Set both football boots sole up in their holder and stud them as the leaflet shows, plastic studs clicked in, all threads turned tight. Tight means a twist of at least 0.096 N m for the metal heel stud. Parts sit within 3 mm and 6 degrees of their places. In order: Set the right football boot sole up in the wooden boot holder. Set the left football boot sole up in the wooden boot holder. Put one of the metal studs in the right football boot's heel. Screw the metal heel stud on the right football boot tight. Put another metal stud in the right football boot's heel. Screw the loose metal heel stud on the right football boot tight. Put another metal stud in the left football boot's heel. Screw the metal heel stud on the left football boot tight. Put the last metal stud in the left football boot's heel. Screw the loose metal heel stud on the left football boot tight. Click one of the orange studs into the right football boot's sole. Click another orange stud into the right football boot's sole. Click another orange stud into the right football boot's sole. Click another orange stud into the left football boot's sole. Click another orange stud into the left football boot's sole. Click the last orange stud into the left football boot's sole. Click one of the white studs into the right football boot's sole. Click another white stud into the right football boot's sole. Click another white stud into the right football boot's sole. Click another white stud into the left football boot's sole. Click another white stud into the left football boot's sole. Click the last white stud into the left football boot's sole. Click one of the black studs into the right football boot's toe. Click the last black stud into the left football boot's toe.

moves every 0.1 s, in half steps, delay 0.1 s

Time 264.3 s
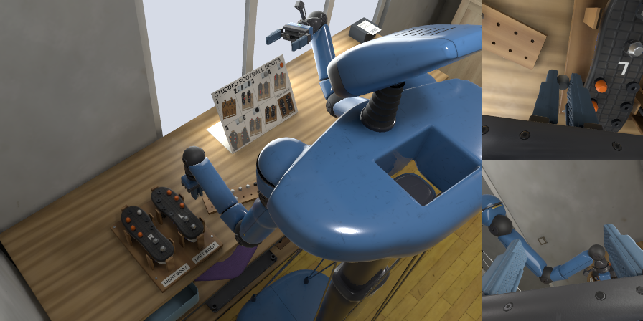C552 R541738556436487424424524560094e599786535 L469861484501600500423501437015e518819423

L409496456500474502500
L411498457500474502500
L411498457500476500500
L411498459500476500500
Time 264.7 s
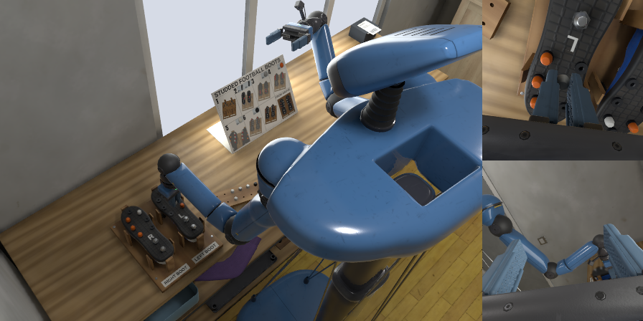C552 R541738556436487424424524560094e599786535 L449860474500600500437500422015e509817424

L421506462500476502500
L432514466498480502500
L449520474500486502500
L466522483500490502500
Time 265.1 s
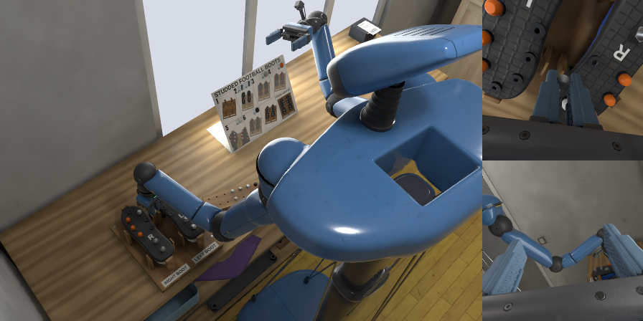C552 R541738556436487424424524560094e599786535 L431861466501600500452500413015e498813425

L483522491
L494518497500498500500
L500510500
hold
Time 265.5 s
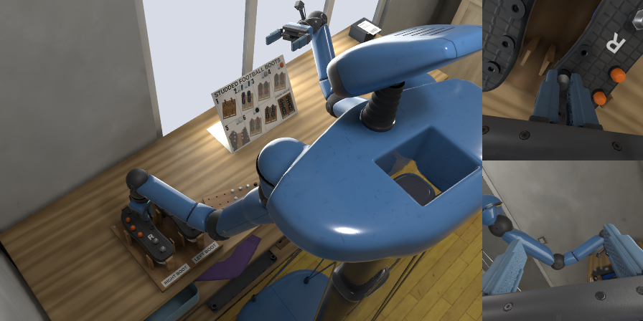C552 R541738556436487424424524560094e599786535 L426866463500600500456500410015e496812425

hold
hold
L498508498
L494516497
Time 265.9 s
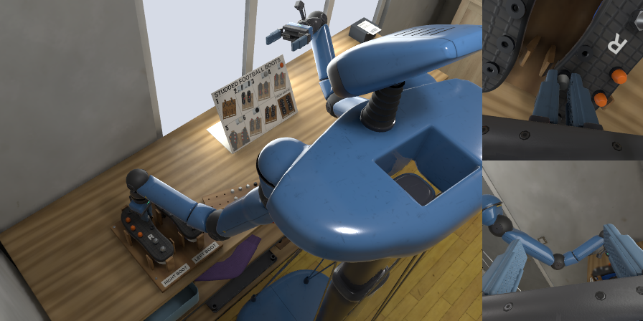C552 R541738556436487424424524560094e599786535 L426867464500600500456500410015e496812425

L494518499500500502500
L496516499497500504500
L498516498495500503500
L497518495497500504500
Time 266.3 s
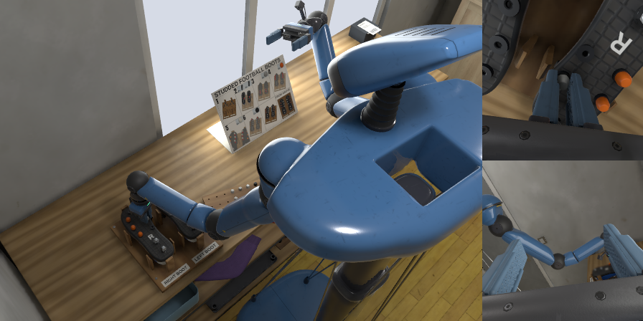C552 R541738556436487424424524560094e599786535 L425870464499600499456498410015e495812425

L497518495
hold
L496510497
L498502498501500496500
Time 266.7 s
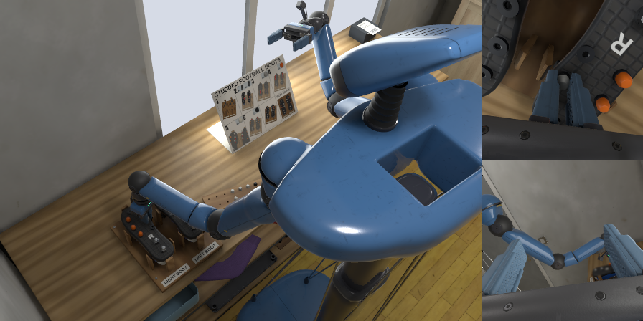C552 R542738556436487424424524560094e599786535 L425870464498600498456497410015e496812425

L498494498503500496500
L500488498503500496500
hold
hold
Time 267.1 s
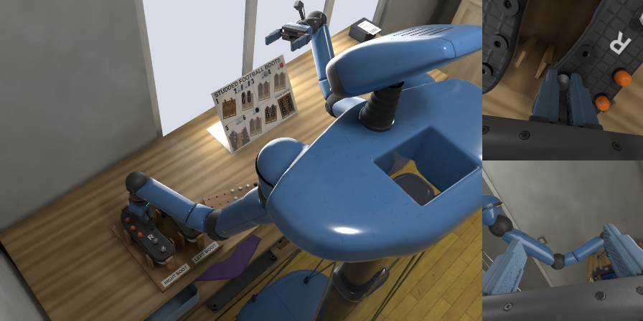C552 R540738556436487424424524560094e599786535 L425869463501600500456500410015e495812425

hold
hold
hold
hold
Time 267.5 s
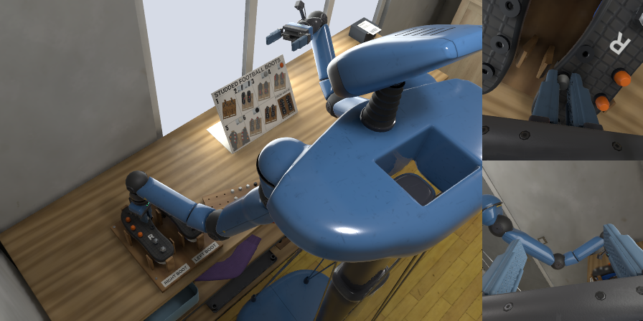C552 R541738556436487424424524560094e599786535 L425869463500600500456500410015e495812425

L500500502500502500500
L500502502500502500510
L500502500
hold
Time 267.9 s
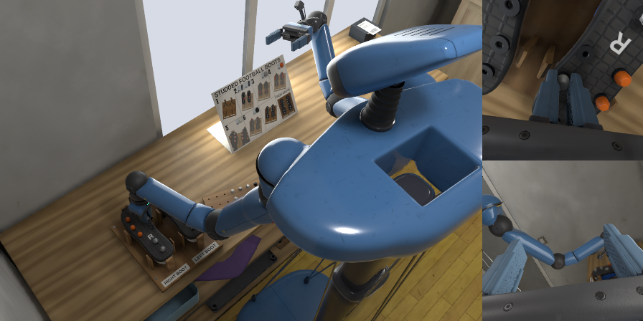C552 R541738556436487424424524560094e599786535 L425869464501600500455500411015e495812425

hold
hold
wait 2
L500492500
L502484500
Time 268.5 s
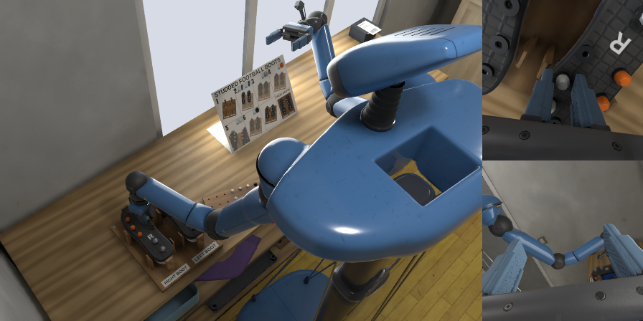C552 R541738556436487424424524560094e599786535 L425869464500600500455500411025e495812425

L504474501500502500500
L510468503500504500500
L525468512500508500500
L542472520500514500500
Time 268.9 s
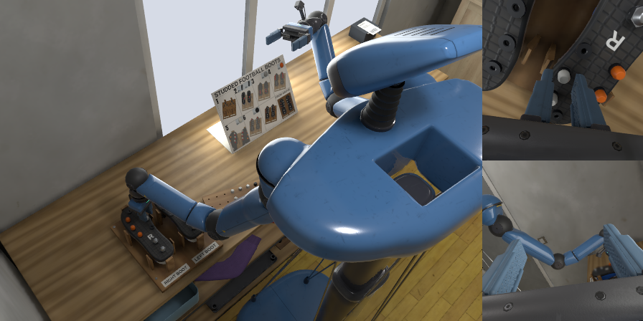C552 R541738556436487424424524560094e599786535 L426864464500600500454500411025e495812425

L560480529500520500500
L576488535500524500500
L585498539500528500500
L591502542500530498500
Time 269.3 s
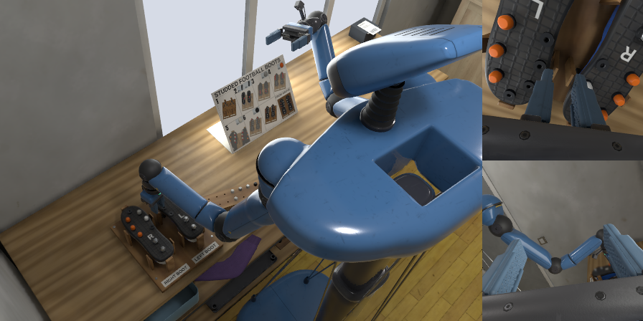C552 R541738556436487424424524560094e599786535 L439859470500600500441500419025e503815425

L593502544500530498500
L591502544500530500500
L591508544500530500500
L589514541500530498500
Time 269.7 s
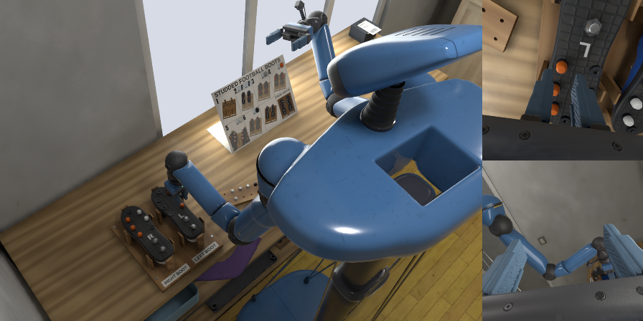C552 R541738556436487424424524560094e599786535 L459860480499600500424499435025e514818424

L587524541500530498500
L585532541500528498500
L581540538500526498500
L579546538500526500500
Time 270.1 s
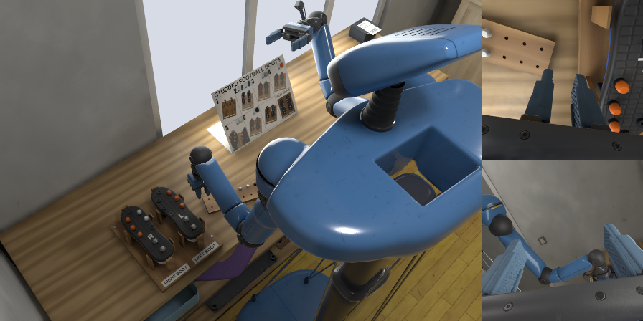C552 R541738556436487424424524560094e599786535 L479865489500600499411500454025e521820423

L579548538502528500500
L579550538502528498500
L574552535500524498500
L566552532500520500500
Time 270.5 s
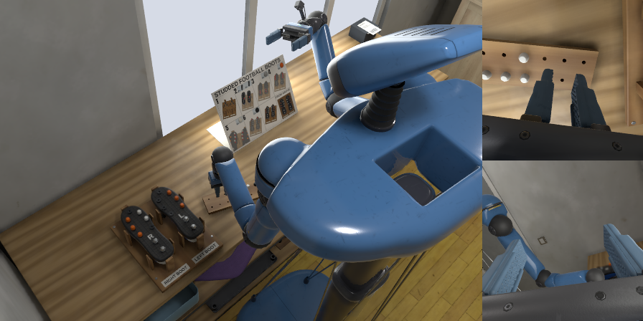C552 R541738556436487424424524560094e599786535 L496876497500600499404500473025e526820423

L553546526502516500500
L538540518502512498500
L521530509500508498500
L507520505
